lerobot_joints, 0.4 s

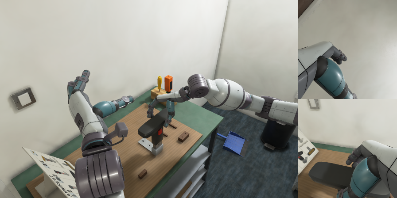R joints 44 51 -18 121 48 -72 64, 689 -250 261, 15 50 -85, 96 -27 1, 79, tips 21 8 153, 30 107 155, 5 108 155. L joints 63 28 -11 119 64 -51 68, 701 66 636, 14 -98 -11, -93 -9 -35, 119, tips 21 13 152, 30 -130 154, 6 -130 154. Torso joints 508. Camera 367 444 968, 37 -70 -61, -89 -45 -3
{"right_j1.pos": 44.1, "right_j2.pos": 51.1, "right_j3.pos": -17.8, "right_j4.pos": 121.0, "right_j5.pos": 48.1, "right_j6.pos": -71.9, "right_j7.pos": 64.2, "right_grip.pos": 67, "right_thumb_x.pos": 21.4, "right_thumb_y.pos": 7.6, "right_thumb_z.pos": 153.3, "right_index_x.pos": 29.8, "right_index_y.pos": 107.2, "right_index_z.pos": 154.7, "right_middle_x.pos": 5.1, "right_middle_y.pos": 107.5, "right_middle_z.pos": 154.8, "left_j1.pos": 63.2, "left_j2.pos": 27.6, "left_j3.pos": -10.8, "left_j4.pos": 118.7, "left_j5.pos": 63.9, "left_j6.pos": -51.5, "left_j7.pos": 67.6, "left_grip.pos": 100, "left_thumb_x.pos": 21.4, "left_thumb_y.pos": 13.5, "left_thumb_z.pos": 151.9, "left_index_x.pos": 29.9, "left_index_y.pos": -129.6, "left_index_z.pos": 153.6, "left_middle_x.pos": 5.8, "left_middle_y.pos": -130.1, "left_middle_z.pos": 154.5, "t1.pos": 508.0}

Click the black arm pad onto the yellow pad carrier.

{"right_j1.pos": 45.0, "right_j2.pos": 51.5, "right_j3.pos": -17.5, "right_j4.pos": 121.3, "right_j5.pos": 49.1, "right_j6.pos": -72.8, "right_j7.pos": 64.4, "right_grip.pos": 68, "right_thumb_x.pos": 21.3, "right_thumb_y.pos": 6.2, "right_thumb_z.pos": 153.2, "right_index_x.pos": 29.8, "right_index_y.pos": 109.6, "right_index_z.pos": 154.6, "right_middle_x.pos": 5.9, "right_middle_y.pos": 109.3, "right_middle_z.pos": 154.9, "left_j1.pos": 63.1, "left_j2.pos": 27.6, "left_j3.pos": -10.8, "left_j4.pos": 118.7, "left_j5.pos": 64.0, "left_j6.pos": -51.5, "left_j7.pos": 67.6, "left_grip.pos": 100, "left_thumb_x.pos": 21.3, "left_thumb_y.pos": 13.5, "left_thumb_z.pos": 151.9, "left_index_x.pos": 30.0, "left_index_y.pos": -129.5, "left_index_z.pos": 153.6, "left_middle_x.pos": 5.8, "left_middle_y.pos": -130.1, "left_middle_z.pos": 154.5, "t1.pos": 508.1}
